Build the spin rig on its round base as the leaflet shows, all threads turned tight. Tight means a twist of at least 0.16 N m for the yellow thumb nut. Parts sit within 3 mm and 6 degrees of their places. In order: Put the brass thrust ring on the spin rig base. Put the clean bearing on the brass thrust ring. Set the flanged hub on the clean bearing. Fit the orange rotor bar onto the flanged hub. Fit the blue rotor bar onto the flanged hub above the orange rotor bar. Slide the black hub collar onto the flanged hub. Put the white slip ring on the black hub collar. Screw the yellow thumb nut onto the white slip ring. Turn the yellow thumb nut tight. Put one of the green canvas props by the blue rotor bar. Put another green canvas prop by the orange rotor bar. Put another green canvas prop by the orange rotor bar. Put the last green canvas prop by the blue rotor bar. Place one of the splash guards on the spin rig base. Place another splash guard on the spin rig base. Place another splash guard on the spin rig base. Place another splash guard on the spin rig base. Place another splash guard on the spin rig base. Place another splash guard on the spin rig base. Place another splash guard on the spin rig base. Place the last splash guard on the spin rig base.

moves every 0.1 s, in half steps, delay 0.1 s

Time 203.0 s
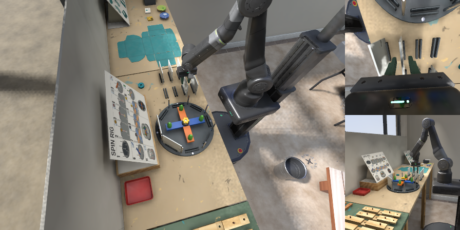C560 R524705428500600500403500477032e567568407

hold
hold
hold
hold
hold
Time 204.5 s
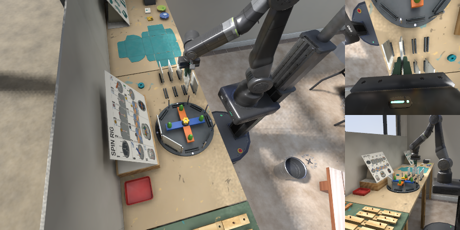C560 R524679421500600500401500487004e593558402

R503446420500532500500
R505460416499534498500
R506472415497536500500
R505480416498536501500
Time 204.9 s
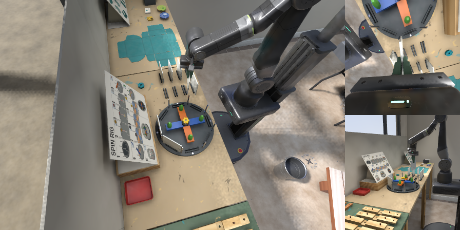C560 R525668404500600501401500512004e602557399

R505488416500536500500
R503494415499536498500
R505498414497536500500
R506500415498536501500
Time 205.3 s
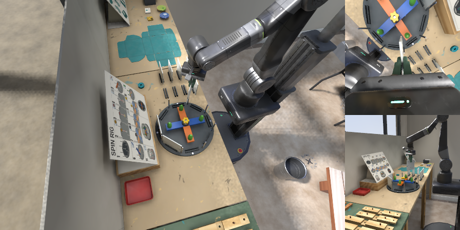C560 R527665385500600501408500539004e603557396

R505502416498536501500
R505506416499536498500
R505508416499534498500
R505506416498534501500
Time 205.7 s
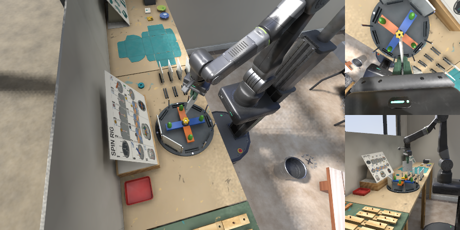C560 R528666366500600501422500563004e601557391

R505506416498536501500
R505508416499536498500
R505510416499536498500
R505512416498536501500
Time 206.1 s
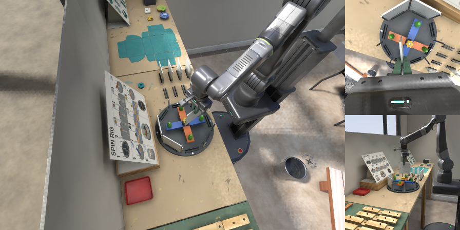C560 R529667348500600501442500581004e597559383

R506514418498534501500
R505514421498534501500
R505516431500530500500
R505518444499524498500
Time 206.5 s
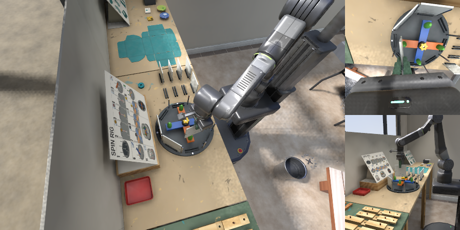C560 R530670329500600501466499594004e593562374

R503520460497516500500
R502520479498510501500
R501512492
hold
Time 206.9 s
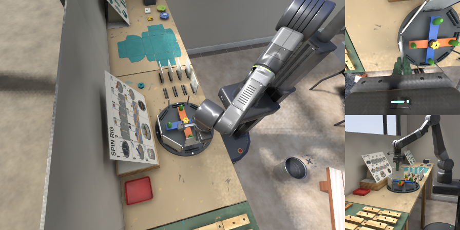C560 R531675321500600500476500597004e590564369

hold
hold
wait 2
R501498504
R502498506
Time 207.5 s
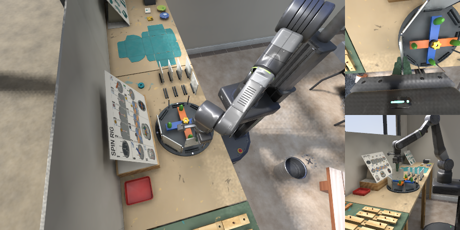C560 R530675321500600500476500597004e590564369

hold
hold
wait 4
R498498501
R497498502
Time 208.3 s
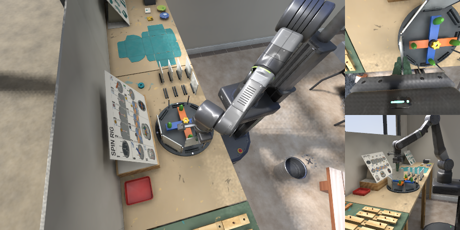C560 R530675322500600500476500597004e590564369

R498502504
R500508503
R501514502
R501520502
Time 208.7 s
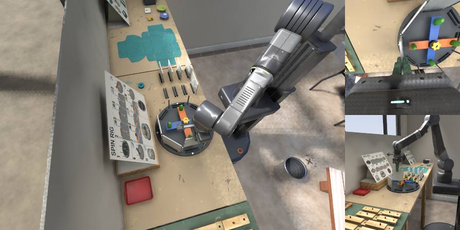C560 R530677322500600500476500597004e589565368

R501534502
R501548502
R501558502
R501560502
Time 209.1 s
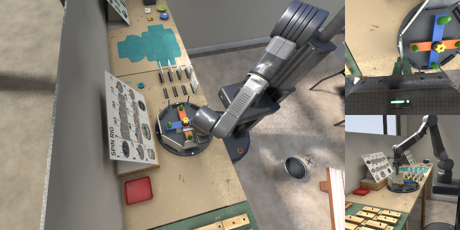C560 R530687322500600500476500597004e585568363

R502554503
R501544502
R501530502
R502520503
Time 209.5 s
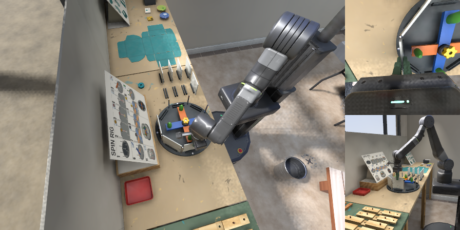C560 R530698322500600500476500597004e581571358

R502516503
R501516502
R501512502
R500508503
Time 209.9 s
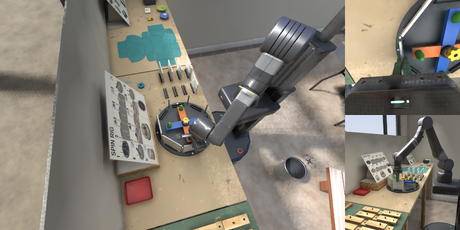C560 R530702322500600500476500597004e580573356

hold
R501500502
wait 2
R501500502500500500510
R501500502500500500507
hold
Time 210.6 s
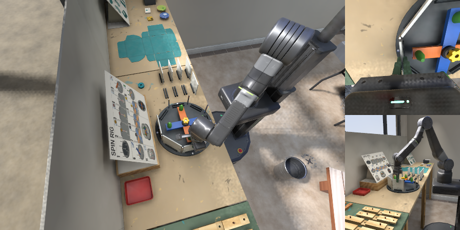C560 R530702322500600500476500597004e579573356

hold
hold
hold
hold
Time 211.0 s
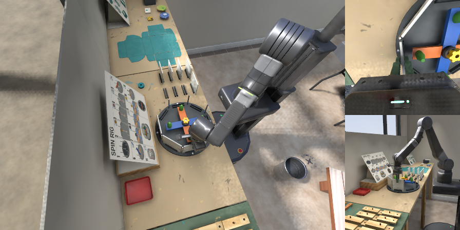C560 R530702322500600500476500597011e579573356

hold
hold
hold
hold
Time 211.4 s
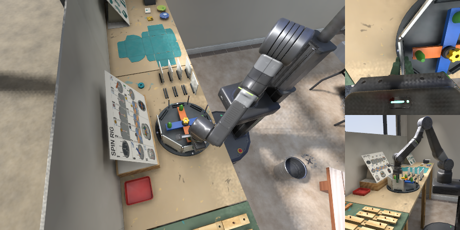C560 R530702322500600500476500597011e579573356

hold
hold
hold
hold
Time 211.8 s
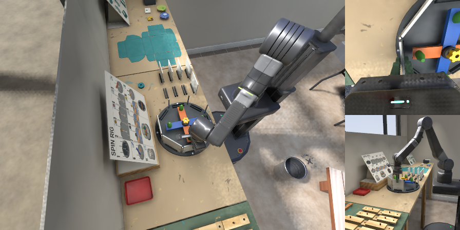C560 R530702322500600500476500597011e579573356

hold
hold
R502478503500500500521
R502456503
R502432509500498500500
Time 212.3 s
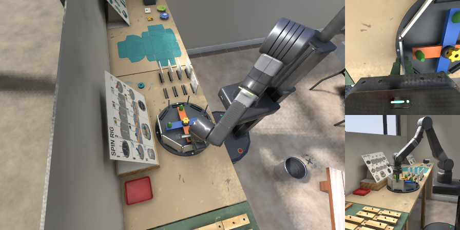C560 R530699322500600500476500597012e581571358

R502420519500494500500
R506428548500482500500
R509446576500470500500
R510466590500466500500
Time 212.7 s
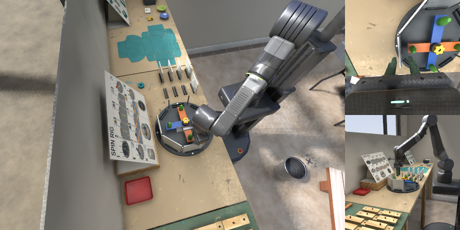C560 R530684329500600500467500594032e589564371

R510480593500464500500
R510490590502462499500
R510496590502464499500
R510498590500464500500
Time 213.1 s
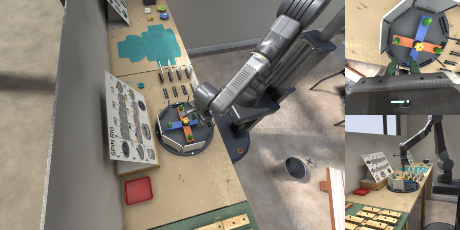C560 R532680349500600500441500581032e594560383

R510500590500464500500
R510502590503464500500
R509504591503464500500
R510506590500464500500
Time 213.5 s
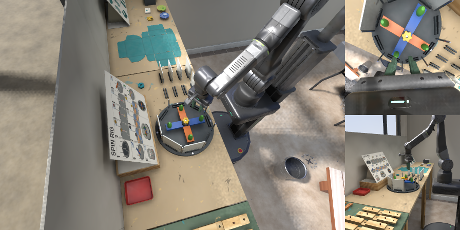C560 R534680369500600500421500562032e599558391

R509506588500464500500
R508506590503462500500
R509508591503462500500
R510510590500464500500
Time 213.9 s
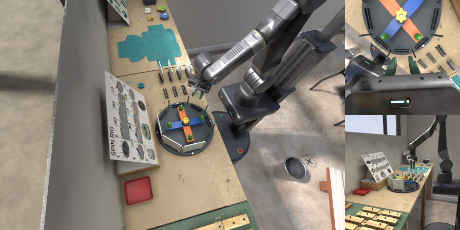C560 R536682389500600500407500537032e600557396

R509510588501464502500
R508510590503464500500
R509512588503464500500
R508516590503464500500
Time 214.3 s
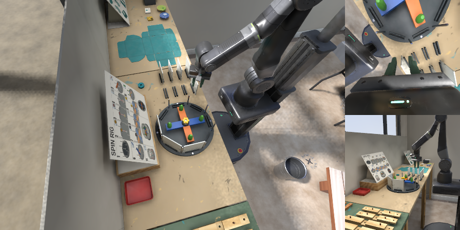C560 R538684409500600499400500510032e599557400

R508518587502464499500
R508520577502468499500
R505522564501474502500
R504522545501482502500
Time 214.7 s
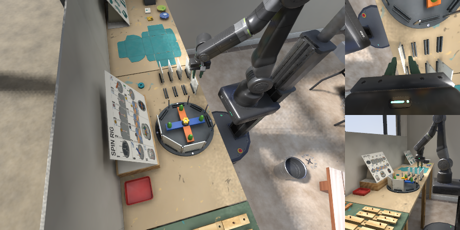C560 R540688427500600499401500484032e593559405

R502522526503490500500
R500514510
R500504503
R500498500500500500500
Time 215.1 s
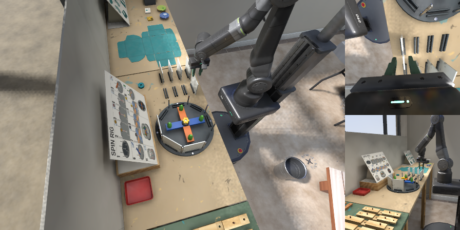C560 R540692432500600500403500477032e589560407

hold
R502500499
hold
hold
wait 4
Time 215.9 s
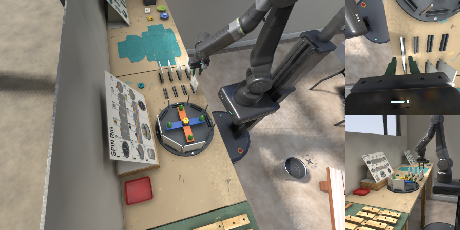C560 R540692432500600500403500477032e589560407

R500500497
hold
R500500497
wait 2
R502514499500498500500
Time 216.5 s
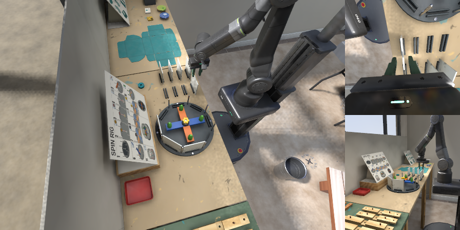C560 R540692432500600500403500477032e589560407

R500528500
R500534500
R500534500
R502534499
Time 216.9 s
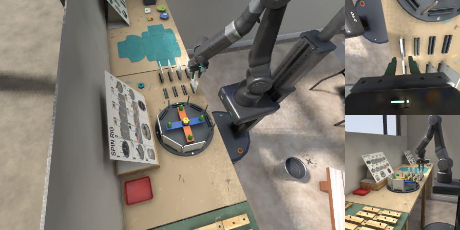C560 R539699432500600500403500476032e581562408

R502532499
R502522499
R502512499
R502506499
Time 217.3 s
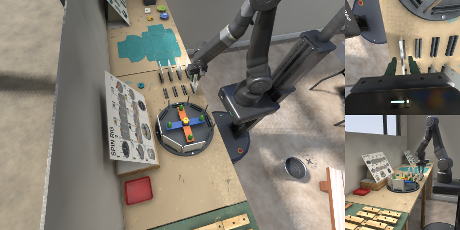C560 R539705432500600500403500476032e576564409

hold
hold
R502498499500500500468
hold
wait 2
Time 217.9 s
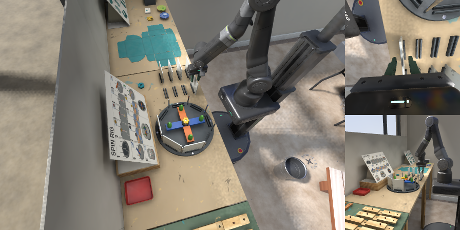C560 R540705432500600500403500476032e575564409

hold
hold
hold
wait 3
R500480500
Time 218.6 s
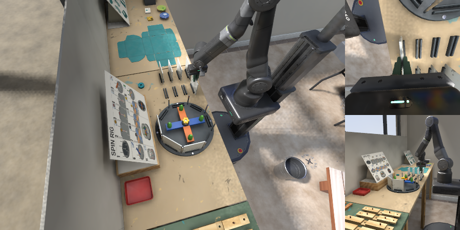C560 R540705432500600500403500476004e575564409

R500458497
R503434488500502500500
R505418474500506500500
R509418448500512500500
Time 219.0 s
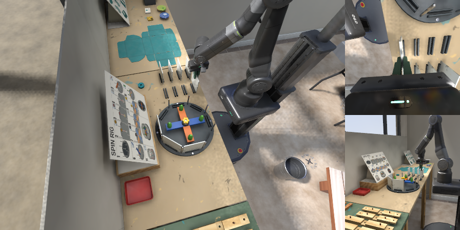C560 R540692429500600500402500479004e590559405

R513430425500518500500
R514444409500522500500
R514458402500524500500
R514468396499524498500
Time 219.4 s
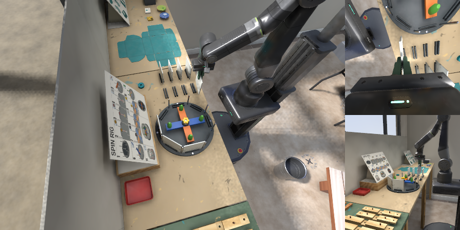C560 R543679410500600501400500495004e609556401

R515474394497524500500
R515480394497526500500
R515484394497526500500
R514488392497526500500
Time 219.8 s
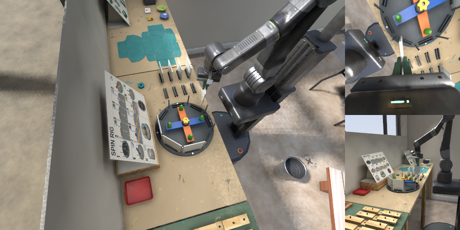C560 R546674387500600501401500514004e616556401

R515490391497526500500
R515490391497526500500
R515492391499526498500
R514496392499526498500
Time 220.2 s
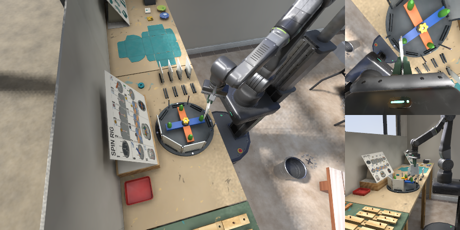C560 R550671363500600501406500533004e613556398

R512500393497526500500
R513506405497524500500
R511512422499518498500
R506518448500512500500
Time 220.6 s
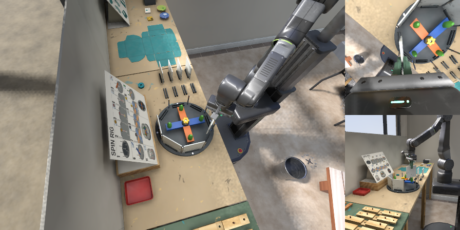C560 R553672343500600501413500549004e608557390

R503520470498508501500
R503512488
R500504497
hold
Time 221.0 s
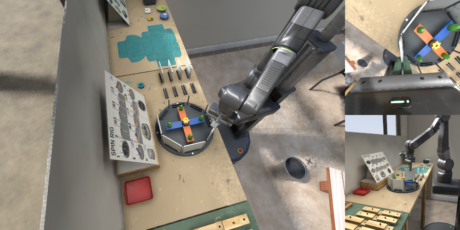C560 R554675338500600500415500552004e606557386

hold
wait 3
R501500504
hold
hold
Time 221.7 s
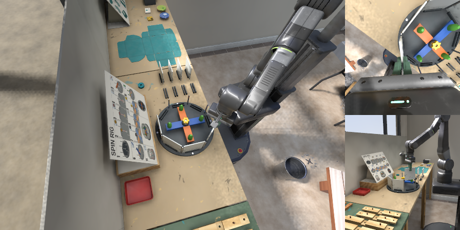C560 R553675339500600500415500552004e606557386

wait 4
R498502501
R498508501
R498514501
R500520500
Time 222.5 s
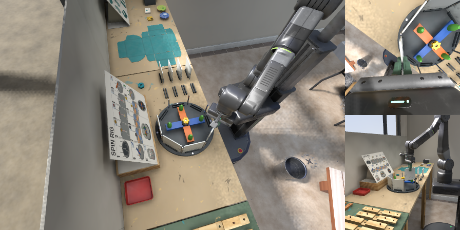C560 R553677339500600500415500552004e605558385

R501534502
R501548502
R500558500
R500562500
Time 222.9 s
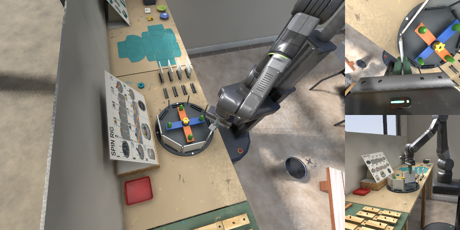C560 R553686339500600500415500552004e600560378

R500554503
R500544503
R501530502
R501520502
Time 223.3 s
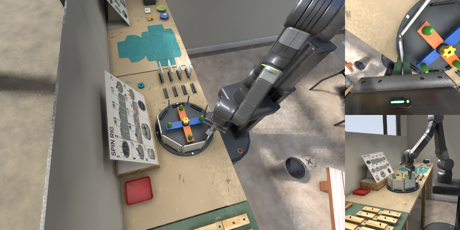C560 R553697339500600500415500552004e595563370

R501516502
R501516502
R501514502
R501510502
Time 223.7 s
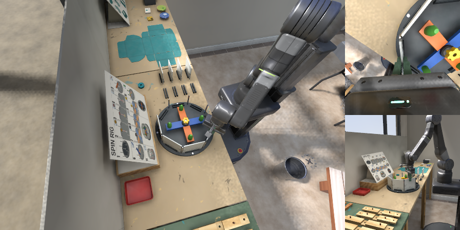C560 R553701339500600500415500552004e593564367

hold
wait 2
R500500503500500500510
R500500503500500500507
hold
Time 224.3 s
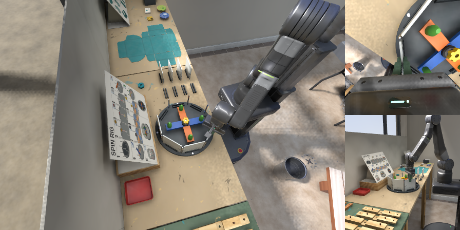C560 R553702339500600500415500552004e592564367

hold
hold
hold
hold
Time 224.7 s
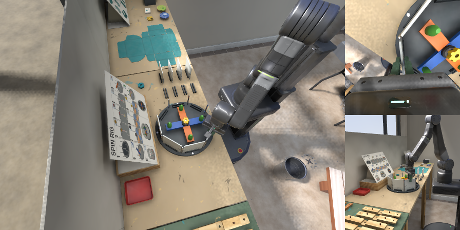C560 R553702339500600500415500552011e592565367

hold
R500500500
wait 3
R501480502500500500521
R500458503
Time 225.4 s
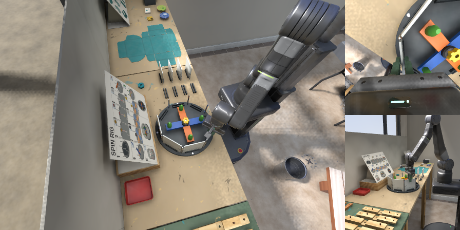C560 R553701338500600500415500552011e593564368

R499438508
R493428518500498500500
R475438544500492500500
R459458571500486500500
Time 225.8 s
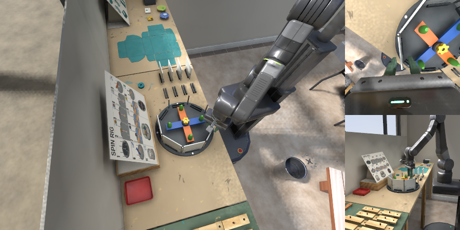C560 R550687343500600500413500550032e600559380

R451474585502484499500
R449484589502482499500
R448492590500482500500
R449496591501484502500
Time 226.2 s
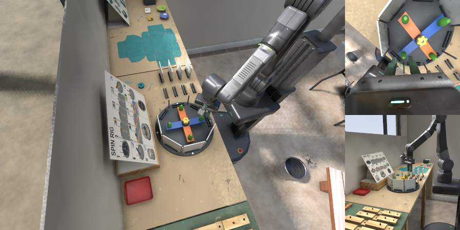C560 R539682362501600499407501538032e599558388

R450498590503484500500
R449498589503482500500
R448500590501482502500
R449502591501482502500
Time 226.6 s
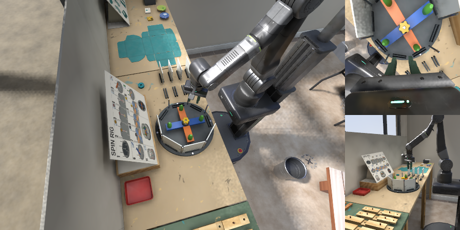C560 R527682382501600499403501526032e593559392

R449504591501482502500
R448504590501482502500
R448506590503484500500
R448506590503484500500
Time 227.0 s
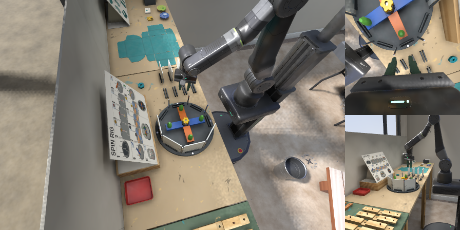C560 R516683402500600500401500513032e583561396

R449506589501482502500
R450506590500482500500
R450504590502482499500
R449504589503482500500
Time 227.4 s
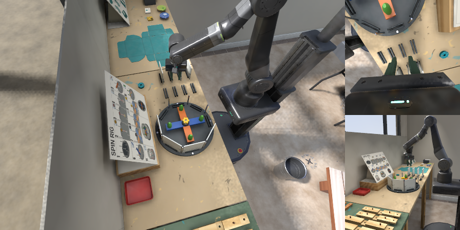C560 R504684422501600500400501499032e572566403

R449506589501484502500
R449508589501484502500
R452510586501484502500
R454514582501484502500
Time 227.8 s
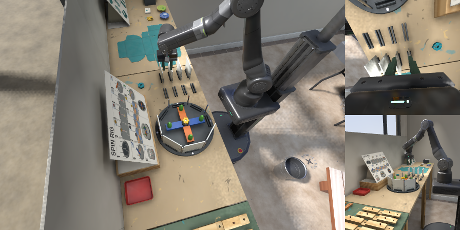C560 R492686441501600500401501486032e560572412

R462518569501486502500
R468522554501490502500
R481522534501494502500
R493520518500496500500
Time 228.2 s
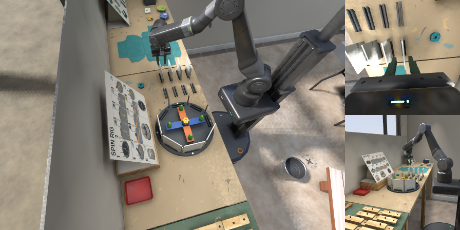C560 R484691454500600500403500478032e552579419

R499512506
hold
R502498499501500502500
hold
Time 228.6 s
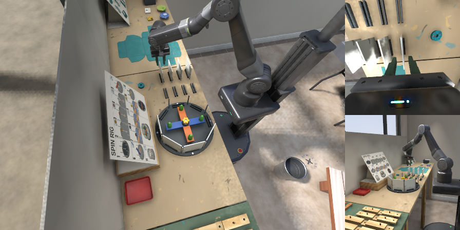C560 R484692455500600500403500477032e551580420

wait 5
R503498498
R505498496
hold
hold
